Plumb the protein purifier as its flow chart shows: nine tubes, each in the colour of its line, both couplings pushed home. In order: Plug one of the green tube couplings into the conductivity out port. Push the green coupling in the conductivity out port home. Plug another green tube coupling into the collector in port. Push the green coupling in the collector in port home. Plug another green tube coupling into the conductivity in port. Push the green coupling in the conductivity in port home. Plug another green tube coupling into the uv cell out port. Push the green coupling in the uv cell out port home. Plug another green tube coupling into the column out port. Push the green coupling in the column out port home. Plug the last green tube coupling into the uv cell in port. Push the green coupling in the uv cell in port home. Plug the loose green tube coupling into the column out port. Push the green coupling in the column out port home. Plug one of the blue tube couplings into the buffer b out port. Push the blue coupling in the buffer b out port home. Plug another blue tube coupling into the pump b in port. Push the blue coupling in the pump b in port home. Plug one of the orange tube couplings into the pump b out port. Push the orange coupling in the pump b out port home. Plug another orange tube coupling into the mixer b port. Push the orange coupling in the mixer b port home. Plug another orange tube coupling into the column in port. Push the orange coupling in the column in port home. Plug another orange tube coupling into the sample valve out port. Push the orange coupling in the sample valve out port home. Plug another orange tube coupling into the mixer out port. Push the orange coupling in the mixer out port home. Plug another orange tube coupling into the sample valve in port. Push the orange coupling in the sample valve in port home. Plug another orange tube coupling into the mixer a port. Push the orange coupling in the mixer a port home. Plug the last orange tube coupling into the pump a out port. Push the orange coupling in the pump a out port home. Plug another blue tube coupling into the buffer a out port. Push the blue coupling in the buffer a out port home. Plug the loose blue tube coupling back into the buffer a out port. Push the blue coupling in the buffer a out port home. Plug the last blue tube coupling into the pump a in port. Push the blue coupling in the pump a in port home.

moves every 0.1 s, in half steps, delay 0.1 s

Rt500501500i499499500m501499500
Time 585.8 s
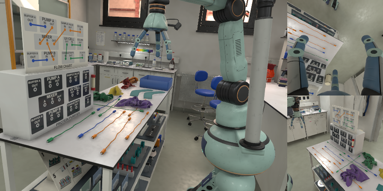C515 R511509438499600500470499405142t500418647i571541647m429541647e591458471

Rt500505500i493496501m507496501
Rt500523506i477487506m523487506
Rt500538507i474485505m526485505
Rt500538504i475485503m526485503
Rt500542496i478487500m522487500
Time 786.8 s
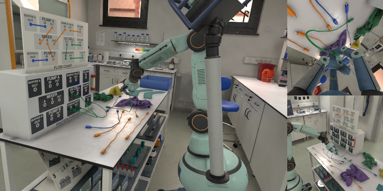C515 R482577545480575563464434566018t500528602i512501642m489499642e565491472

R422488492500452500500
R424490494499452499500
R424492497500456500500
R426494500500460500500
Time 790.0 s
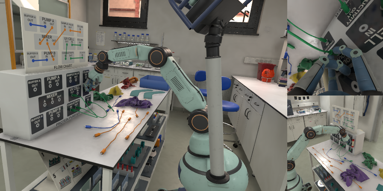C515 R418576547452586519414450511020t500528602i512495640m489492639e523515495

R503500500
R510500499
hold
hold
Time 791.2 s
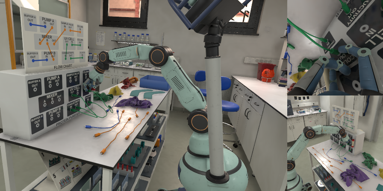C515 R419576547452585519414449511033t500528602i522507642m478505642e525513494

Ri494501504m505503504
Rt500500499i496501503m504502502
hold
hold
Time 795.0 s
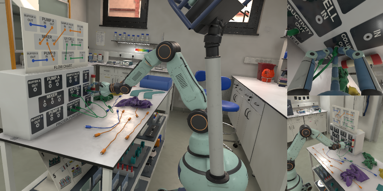C515 R421578547407524527512451586014t500485647i513508647m487507647e533507493

Rt500501500i499499500m505497500
R497500500t500502499i498499499m502499499
Rt500516491i481489487m519489487
Rt500530480i466480470m533481469
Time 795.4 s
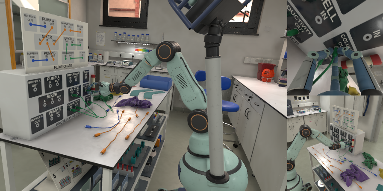C515 R421578547407524527512451586010t500487647i512507647m489506647e533507493

R496502501t500537471i459476455m541476454
R494502503t500535472m540477456
R490502504i460477458
R486504506t500534473
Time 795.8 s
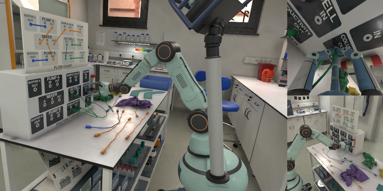C515 R420578547407524527512451586006t500490645i510507645m491506646e533507493

R482504507i460476458
R479504507
R477506508
R477506508
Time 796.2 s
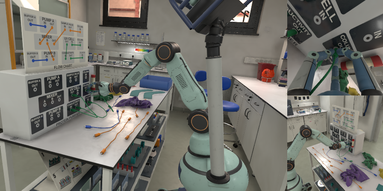C515 R420578547406524526512451586006t500490645i510507645m491506645e532508493

hold
hold
hold
hold
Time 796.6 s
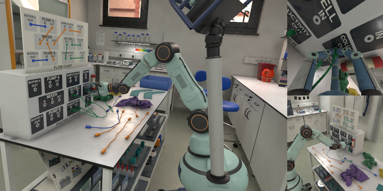C515 R419578547406523526512451586006t500489645i510506645m491506645e532508494

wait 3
R490502504
R497502503
R501502501
R503502500
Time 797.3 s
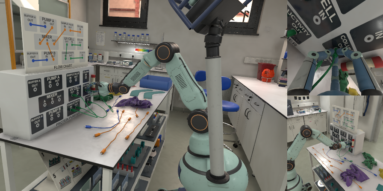C515 R419578547406523526512451586006t500489645i510506645m491506646e532508493

R503500500
hold
hold
hold
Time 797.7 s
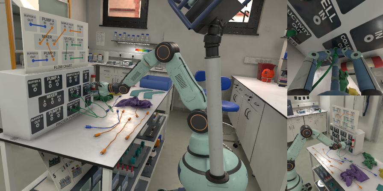C515 R419578547406523527512451586006t500490645i510506645m491506646e532508493

hold
Rt500519489i476486483m524486482
Rt500499500i499500500m501500500
Rt500498500i501501500m498501500
Rt500497500i503502500m497502500
Rt500491500i508505500m491505500
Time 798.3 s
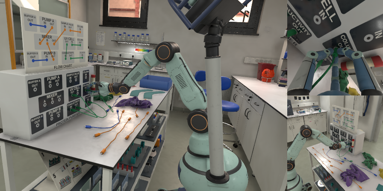C515 R419578547407524527512451586012t500486646i513508646m488507646e532508493

Rt500489500i510505500m490505500
Rt500492500i507503500m493504500
R500500500i503501500
R509488497501502501500
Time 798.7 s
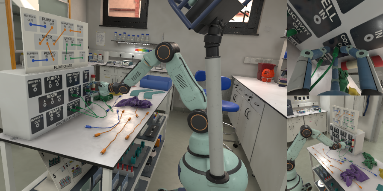C515 R419578547407524527512451586031t500476646i521512646m480512646e532508493

R524466493503502503500
R551452483509504497500
R584458474518506485500
R606474474527508473500
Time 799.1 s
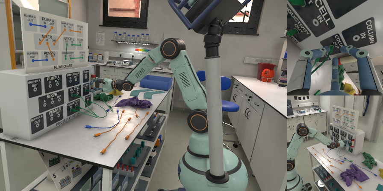C515 R427571545408524530513447584032t500476646i521512646m479512646e538503489

R617490479531510463500
R609508502533510456500
R592526536531510452500
R566542567529508449500
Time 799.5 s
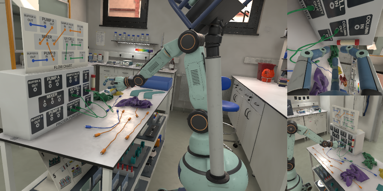C515 R451571544419539543501427568032t500476646i521512646m479512646e556494477

R539554588524504448500
R515566595519500445500
R495580595514494446500
R480586579507488453500
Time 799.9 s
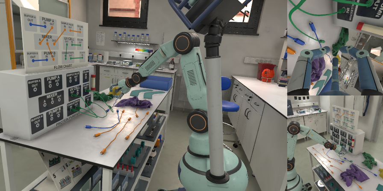C515 R458584562438558552473421555032t500476646i521512646m479512646e552496482

R471588562502486462500
R471576542499488473500
R474560525497490483500
R483538511497494491500
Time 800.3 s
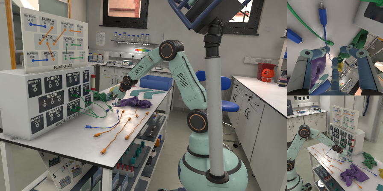C515 R452601573450572548449431550032t500476646i521512646m479512646e538505495

R493516504
hold
hold
hold
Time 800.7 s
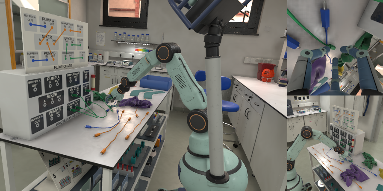C515 R451605574450573546446432550032t500476646i521512646m479512646e534508498

Rt500519498i502501500m498501500
Rt500528488
Rt500533477
Rt500531471
Rt500523474
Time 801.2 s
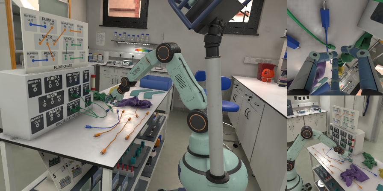C515 R451605574450573546446432550021t500504634i523513646m478513646e534508498

Rt500515481
Rt500506486
Rt500502493
Rt500500495
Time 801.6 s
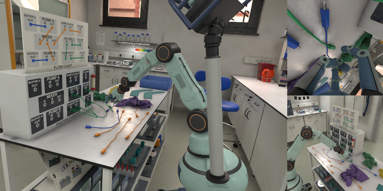C515 R451605574450573546446432550037t500528606i523513646m477513646e534508498

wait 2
Rt500500499
hold
R500508500
R500518500500498500500t500500501
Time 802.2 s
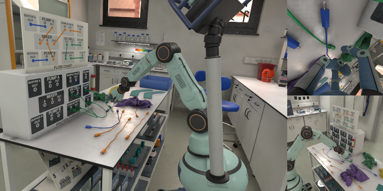C515 R451605574450573546446432550038t500528600i523513646m477513646e534508498

R500528500
R501532501t500500502
R501526499
R500518500501500501500
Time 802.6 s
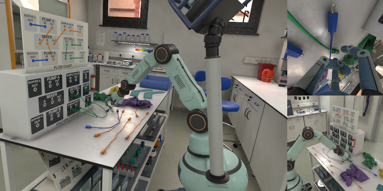C515 R451611574450574546446432550038t500528602i523513646m477513646e532510500

R500512500
R500508500
hold
hold
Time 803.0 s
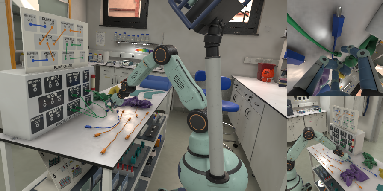C515 R451613574450573547446432549038t500528602i523513646m477513646e531511500

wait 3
Ri491495500m509494500
Ri483490494m518489493
Ri482490493m518489492
Ri482490491m518489490
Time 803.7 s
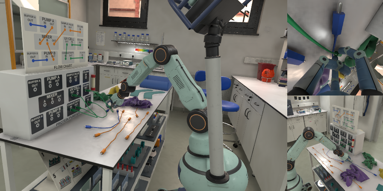C515 R451613574450573547446432549022t500528602i513507644m487507644e531511500

Ri482491490m519491489
Ri481492489m520493488
Ri482494489
Rm520496489
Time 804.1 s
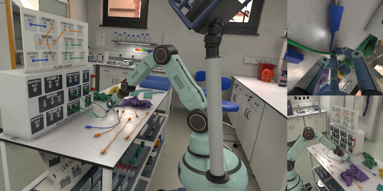C515 R451612574450573547446431549019t500528602i511503643m488502644e531511500

hold
hold
R501502499
R501500499
R500496500
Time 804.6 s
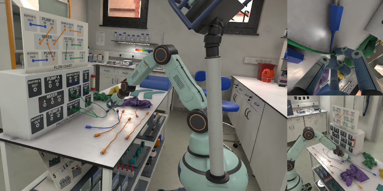C515 R451612574450573547446431549019t500528602i511503643m488502644e531511500

R500486500
R499462499
R497436494500496500500
R492414477501488499500
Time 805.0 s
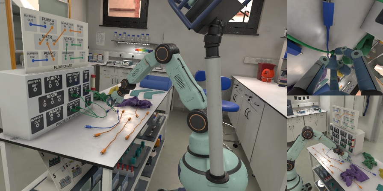C515 R451607574449573546446431549018t500528602i511501643m488501643e533510499

R485406459499480499500
R476416436499476499500
R469430421499474499500
R464444409497470497500
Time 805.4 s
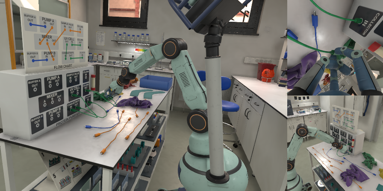C515 R447589563444573539439432541018t500528602i511501643m488501643e540503492

R461454404497468497500
R458462401499470499500
R455466398499470499500
R451474402497472497500
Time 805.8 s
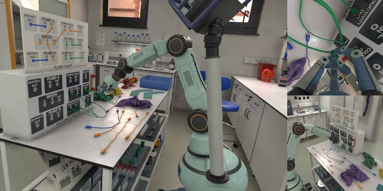C515 R437578539438575523429434525018t500528602i511500642m488501643e545499483

R444482409497476497500
R432494435499482499500
R425504461500488500500
R435508488
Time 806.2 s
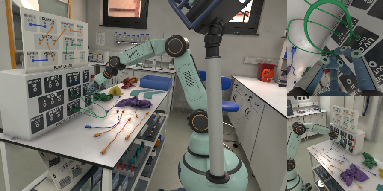C515 R424576524437576514425435515018t500528602i511500642m488501643e539501483

R452504503
R476502504
hold
hold
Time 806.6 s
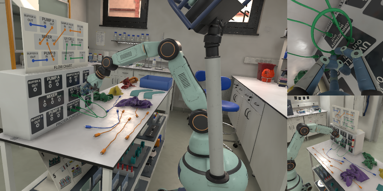C515 R417577524437576514425435515018t500528602i511500642m488501643e534504485

hold
hold
R499498501499502496500
R497496500496504490500
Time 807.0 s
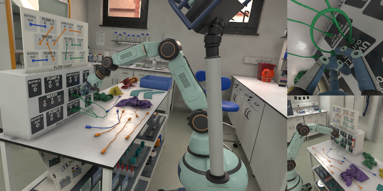C515 R417577524437576514425435515018t500528602i511500642m488501643e534504485

R499498499496506487500
R499500499496506487500
R497498500496506487500
R499496501496506487500
